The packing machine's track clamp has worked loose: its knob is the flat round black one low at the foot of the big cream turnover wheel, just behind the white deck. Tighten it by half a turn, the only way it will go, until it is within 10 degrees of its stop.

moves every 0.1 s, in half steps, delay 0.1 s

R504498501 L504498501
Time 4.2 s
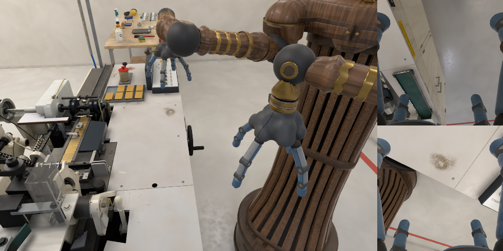C536 R473636548498600499519501598195t500390679i609500679m500609679r391500679e496559449 L551620372497600501580502560195t500610679i610500679m500390679r390500679e646558324

Rt500509504i495500502m500495502r505500502
Rt500544512i477502509m500477509r523501509
Rt500582508i450503512m499450512r550502512
Rt500606487i440504509m499440509r560503509
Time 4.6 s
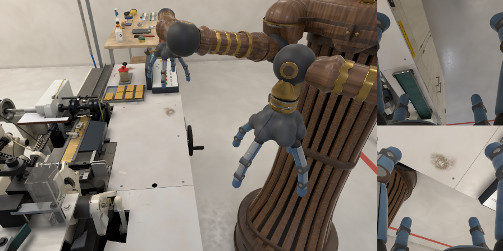C536 R473636549499600499519501598157t500420689i596501685m500596685r404501685e496559449 L551620372497600501580502560195t500610679i610500679m500390679r390500679e646558324

Rt500589472i446504502m499446502r554503502
Rt500550476i469502499m500469499r531502499
Ri491501499m500491500r509501499
Rt500506495i499500499m500499499r501500499
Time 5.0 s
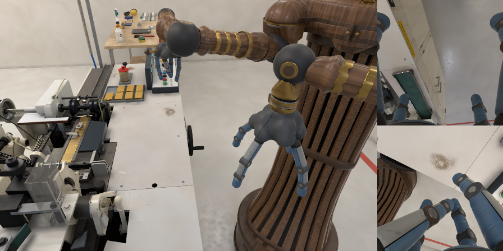C536 R473636549499600499519501598000t500522665i538505690m499538690r462504690e496559449 L551620372497600501580502560195t500610679i610500679m500390679r390500679e646558324

Rt500495503i494498490m500494490r506498490
Rt500489508i491496469m501491469r509497469
Rt500484511i498496449m501499449r502497449
Rt500481512i506497456m501501457r494498456
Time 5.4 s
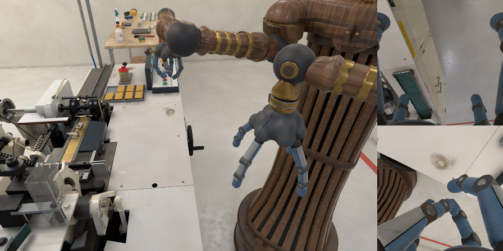C536 R473636549499600499519501598000t500521665i525502668m499532674r475501668e496559449 L551620372497600501580502560195t500610679i610500679m500390679r390500679e646558324

Rt500483510m501500472
Ri506499496m500504489r494500496
Rt500497501i503500497r497500497
hold
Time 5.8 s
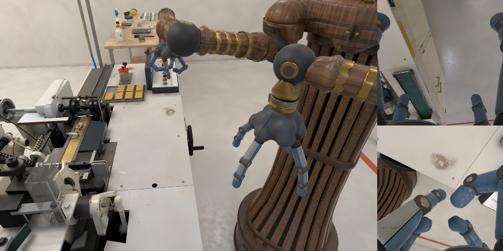C536 R473636549499600499519501598012t500501678i534500635m500533634r466500635e496559449 L551620372497600501580502560195t500610679i610500679m500390679r390500679e646558324

R502502500m500501499 L504504501
R502516500e501520496 L504516501e496522501
R504532501e501538494 L504532501e496538501
R504544499e501548494 L502546498e496548499
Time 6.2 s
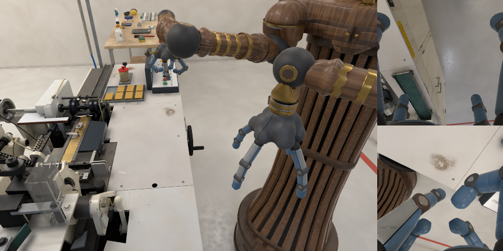C536 R473639549499600499519501598014t500500678i534500632m500534632r466500632e496560449 L551623372497600501580502560195t500610679i610500679m500390679r390500679e646560324

R502546498e501546496 L502546498e496546499
R504540501e501542496 L504540501e498542502
R504536501e503544496 L504538501e498542502
R504540501e501546496 L504540501e496546501
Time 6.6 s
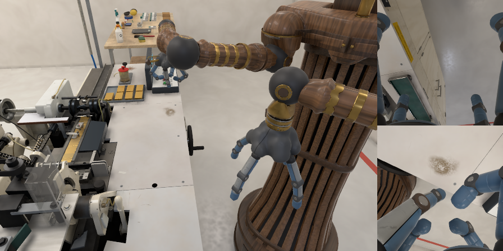C536 R473649548499600499519501598014t500500678i534500632m500534632r466500632e496569449 L551633372497600501580502560195t500610679i610500679m500390679r390500679e646569323

R504538501e501544496 L504538501e496544499
R502526500e503536496 L504526501e498534502
Re503520496 L504510501e497520504
R504498501
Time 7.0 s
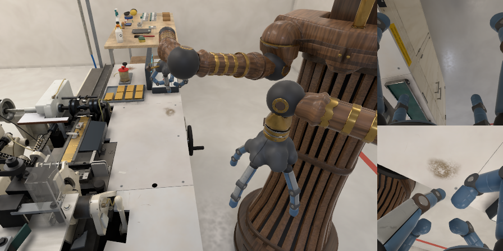C536 R473656548499600499519501598014t500500678i534500632m500534632r466500632e496578449 L551640372497600501580502560195t500610679i610500679m500390679r390500679e646578324

hold
hold
hold
R498500481497514504500 L507496495
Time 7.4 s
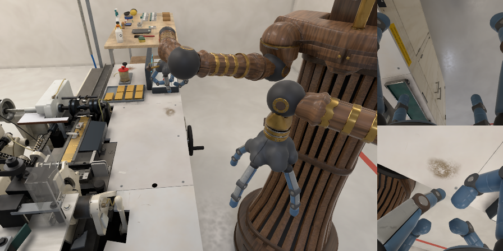C536 R473656549499600499519501598014t500500678i534500632m500534632r466500632e496578449 L551640372497600501580502560195t500610679i610500679m500390679r390500679e646578324

R492500462496528507500 L512494492
R489498445494540509500 L519490488
R487496432492548509500 L522488484
R486496428490552510500 L522488484
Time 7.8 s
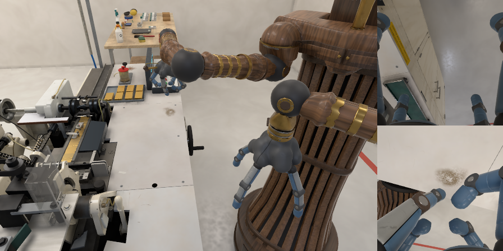C536 R470656539493600496542506591014t500500678i534500632m500534632r466500632e500578443 L554639370497600501580502560195t500610679i610500679m500390679r390500679e648578323

R486496430490552510500 L521490486
R488496430488552510500 L521488486
R488494430486550509500 L521488486
R488494430484550509500 L523488486
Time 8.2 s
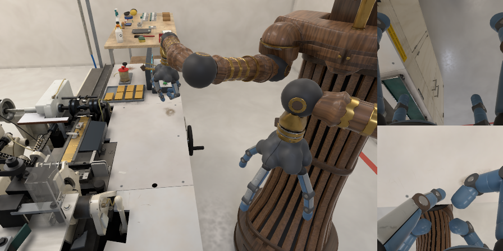C536 R467656523484598493573517566014t500500678i534500632m500534632r466500632e509577431 L558636366497600501580502560195t500610679i610500679m500390679r390500679e653577322

R488494428482550507500e547502450 L524488484
R490496429482550507500 L522488484
R488496428482550507500 L520488484
R488494428480550506500 L521488486
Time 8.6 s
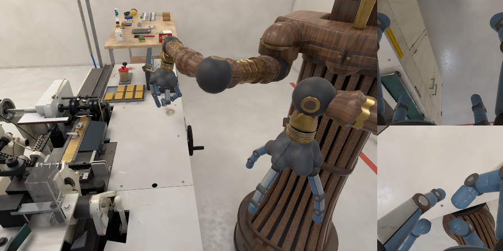C536 R463655507475596489591527531014t500500678i534500632m500534632r466500632e519577421 L562634363497600501580502560195t500610679i610500679m500390679r390500679e658576320

R488494430478550506500 L521488486
R490494431478548506500 L521488486
R490494429476548505500 L521488486
R488496428476548505500 L521488486
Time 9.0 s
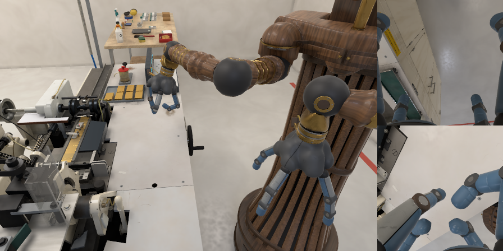C536 R460654491466593485594532491014t500500678i534500632m500534632r466500632e531574413 L566632360497600501580502560195t500610679i610500679m500390679r390500679e663576320

R488496430474546505500 L521488486
R488496430473546503500 L521488486
R488496430473546503500 L521488486
R488496430473546503500 L519488486
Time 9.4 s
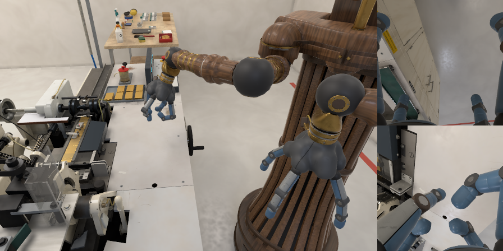C536 R456653475458589481583529452014t500500678i534500632m500534632r466500632e544571406 L571629356497600501580502560195t500610679i610500679m500390679r390500679e668575319

R488496430471546502500 L519488486
R486496430469544502500 L519488486
R486498430469542502500e552508478 L521488488
R484498429467542501500e550528474 L521488488
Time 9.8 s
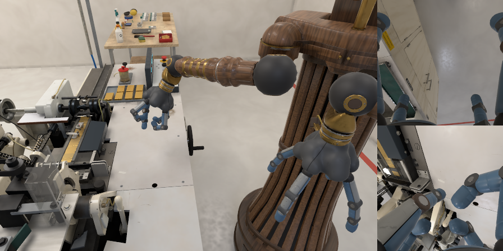C536 R453652459450584477560515421014t500500678i534500632m500534632r466500632e556568402 L575627353497600501580502560195t500610679i610500679m500390679r390500679e673574318

R484500429467542501500e549518479 L519490488
R484502431465542501500 L519490488
R483502433463540501500 L519488488
R481502433464540499500e535518487 L519488488
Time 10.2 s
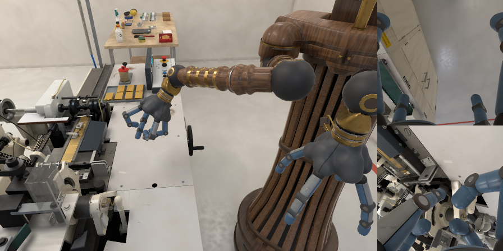C536 R449652443442577474531492405014t500500678i534500632m500534632r466500632e567570399 L579625349497600501580502560195t500610679i610500679m500390679r390500679e678574318

R479504432464538499500e532532484 L519486488
R477510434462538498500 L519488486
R474512437462536498500 L519488488
R471514445464534499500 L516490491
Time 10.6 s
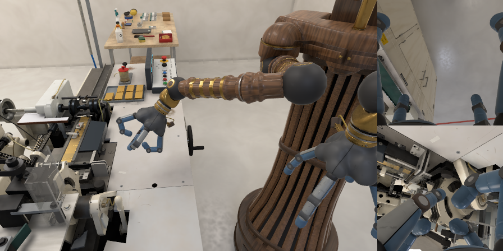C536 R444654427436571471502464407014t500500678i534500632m500534632r466500632e573572397 L583622346497600501580502560195t500610679i610500679m500390679r390500679e683573318

R469518453465530499500 L516490491
R472520468472524498500 L514490493
R479518483478516499500 L509492496
R487508495488508500500
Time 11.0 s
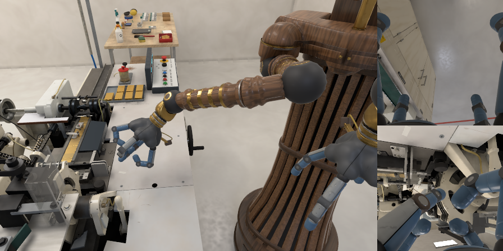C536 R437658417431565469483444419014t500500678i534500632m500534632r466500632e573571397 L586620343497600501580502560195t500610679i610500679m500390679r390500679e687573318

hold
hold
R501500504
hold
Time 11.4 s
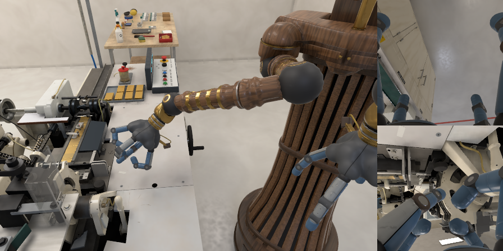C536 R436659417430564469481441421014t500500678i534500632m500534632r466500632e571571397 L586620343497600501580502560195t500610679i610500679m500390679r390500679e687573318

hold
R499498504
R499498506 L499496506
hold
L501498504
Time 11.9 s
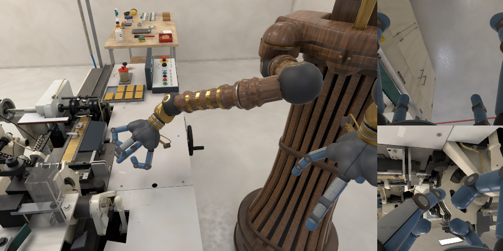C536 R436659417430564469481441421014t500500678i534500632m500534632r466500632e571572397 L586620343497600501580502560195t500610679i610500679m500390679r390500679e687573318

hold
hold
R473528505
R442556506500502500500
R427570507
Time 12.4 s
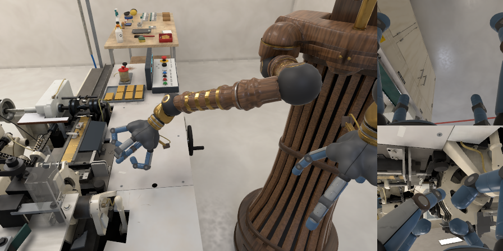C536 R434661417430564469482441421014t500500678i534500632m500534632r466500632e569574397 L587620343497600501580502560195t500610679i610500679m500390679r390500679e687573318

R431568506e429564508
R439554500e441550510
R446540493e449544512
R461526492e468532508
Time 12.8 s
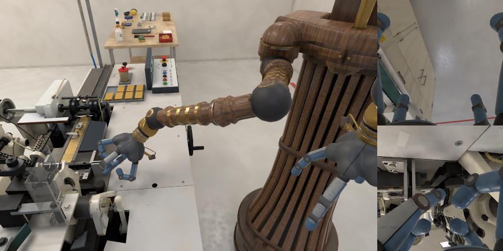C536 R419675417430565469481442421014t500500678i534500632m500534632r466500632e554586398 L586620343497600501580502560195t500610679i610500679m500390679r390500679e687573318

R475516491e478522506 L502498502
R491506484e491510502
R503500484e509502496
R511498484e513502495
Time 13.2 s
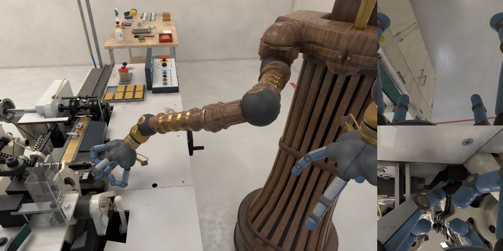C536 R413679414430565469481441421014t500500678i534500632m500534632r466500632e550590399 L586620343497600501580502560195t500610679i610500679m500390679r390500679e687573318

R515500487e513502495
R517502489e509504496
R518502493t500503499e509502496
R518504490t500504498e509506496
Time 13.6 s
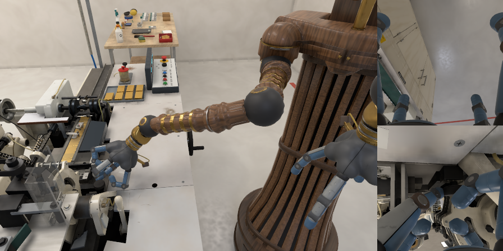C536 R414679413429564470480441421017t500497680i534500632m500534632r466500632e552590398 L586620344497600501580502560195t500610679i610500679m500390679r390500679e687573318

R519506488t500505498e513504495
R519506486498498500500t500506497e511500496
R518506483e513502495
R516506481
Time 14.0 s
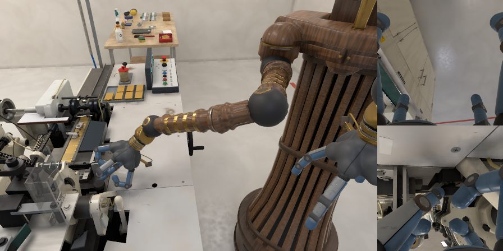C536 R417679414429564470480441421017t500497680i534500632m500534632r466500632e554590398 L586620344497600501580502560195t500610679i610500679m500390679r390500679e687573318

R515506479t500505497
R511506478
R507506475t500506496
R504506472t500507496
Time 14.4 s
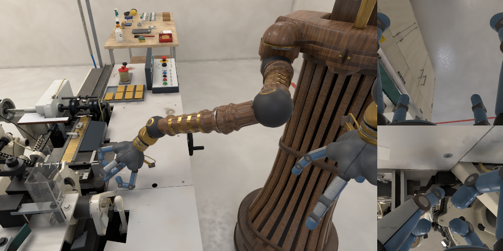C536 R420679413429564470480441421017t500498680i534500632m500534632r466500632e557590397 L587620344497600501580502560195t500610679i610500679m500390679r390500679e687573318

R504504472
R513502476t500507496
R519502488
R502500519t500508496
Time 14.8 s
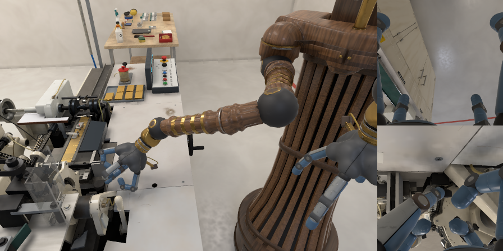C536 R424680410429564470480442421016t500498680i534500632m500534632r466500632e561590396 L586620343497600501580502560195t500610679i610500679m500390679r390500679e687573318

R481498551t500501500 L503498505
R457496548t500496502 L500496508
R443496527t500495503
R462498498
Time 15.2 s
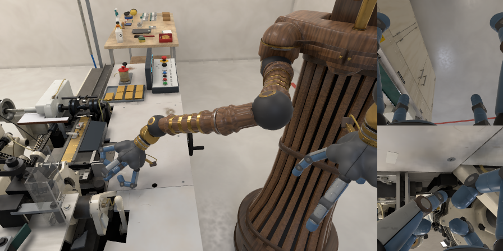C536 R420680415429564469481441422011t500504677i534500632m500534632r466500632e555591397 L586620343497600501580502560195t500610679i610500679m500390679r390500679e687573318

R490498480
R508496473
R511496484t500499500e509492498
R514500491t500502499e504496499
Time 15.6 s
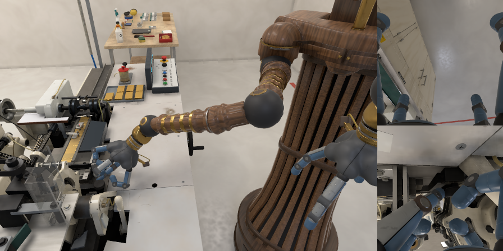C536 R415679414429564470480441422017t500498680i534500632m500534632r466500632e552591398 L586620343497600501580502560195t500610679i610500679m500390679r390500679e687573318

R516502493t500503498 L502498502
R516504493t500505497
R518504490t500506497
R519502486t500507496
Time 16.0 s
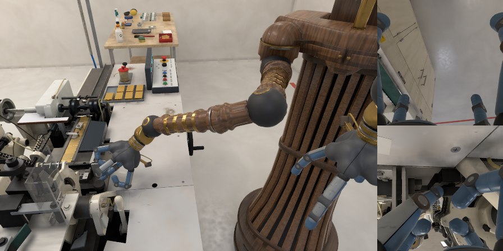C536 R417679414429564470480441422019t500495681i534500632m500534632r466500632e554590398 L586620344497600501580502560195t500610679i610500679m500390679r390500679e687573318

R517502485t500508495
R514504482t500509495
R512504480
R511502478
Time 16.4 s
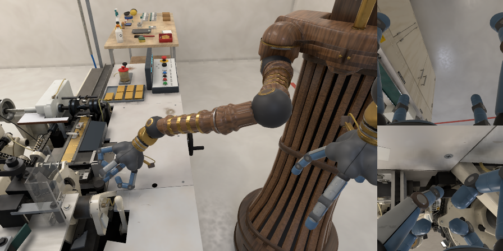C536 R420680413429564470480441421019t500496681i534500632m500534632r466500632e557591397 L586620343497600501580502560195t500610679i610500679m500390679r390500679e687573318

R507500475t500510495
R505502476t500511494
Rt500513493
Rt500514492
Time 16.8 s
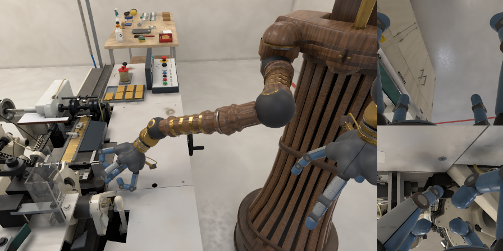C536 R422680411429564470480442421020t500495681i534500632m500534632r466500632e559590396 L586620344497600501580502560195t500610679i610500679m500390679r390500679e687573318

R497500485t500515491
R499498485t500515491 L500500502
R512496490t500516491
R527490495t500515491
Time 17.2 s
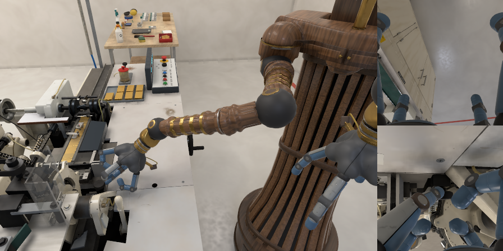C536 R422680411429565471480442421018t500497680i534500632m500534632r466500632e559590396 L586620343497600501580502560195t500610679i610500679m500390679r390500679e687573318

R533474509t500513492
R538456522t500499500
R543440538t500491506
R552432543t500490506e532442504
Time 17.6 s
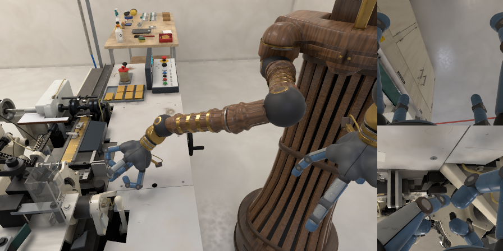C536 R429675411429564469481441422004t500510672i534500632m500534632r466500632e565586395 L586620343497600501580502560195t500610679i610500679m500390679r390500679e687573318

R557426542e537432508
R555426538e546454503
R552428533t500499501e551476498 L502498500
R549436530e545476501
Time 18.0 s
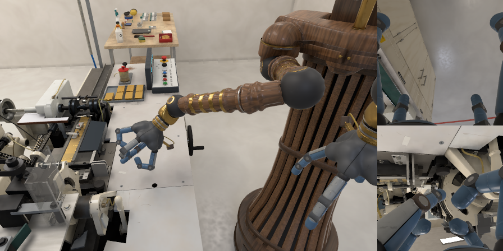C536 R441659420429564469481441422014t500501678i534500632m500534632r466500632e574574396 L586620344497600501580502560195t500610679i610500679m500390679r390500679e687573318

R538450526e535488499
R524468521e526514493 L499500504
R512484511e516516493
Re503510496
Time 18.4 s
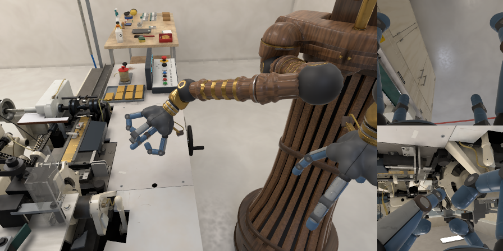C536 R449648425430564469481441422014t500500679i534500632m500534632r466500632e583572395 L587620343497600501580502560195t500610679i610500679m500390679r390500679e687573318

hold
R499500504
Rt500499501i500500501r500500501
Rt500484506i504500513m500504513r496500513
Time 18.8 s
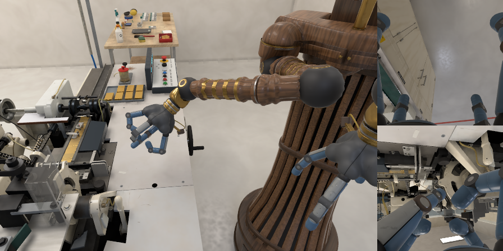C536 R450648426430564469481441422014t500500679i534500632m500534632r466500632e584573395 L586620343497600501580502560195t500610679i610500679m500390679r390500679e687573318

Rt500448512i524500537m500524537r476500537
Rt500421507i555500545m500555545r445500545
Rt500415493i567500529m500568529r433500529
Rt500446490
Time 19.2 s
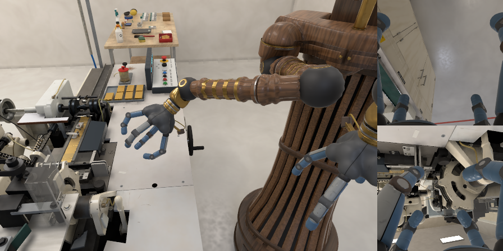C536 R450648426430564469481441422120t500433691i574500677m500573677r426500677e584573395 L586620343497600501580502560195t500610679i610500679m500390679r390500679e687573318

Rt500471490i524500498m500524498r476500498
Rm500507499r492500499
hold
Rt500498499i501500500m500501500
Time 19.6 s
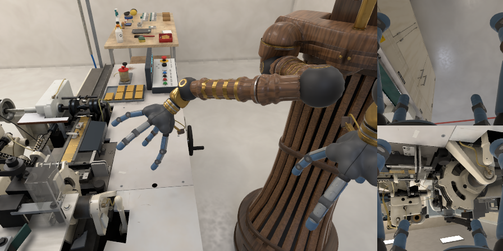C536 R450648426430564469481441422195t500391679i609500679m500609679r390500679e584573395 L586620343497600501580502560195t500610679i610500679m500390679r390500679e687573318

hold
hold
Rt500501500
hold
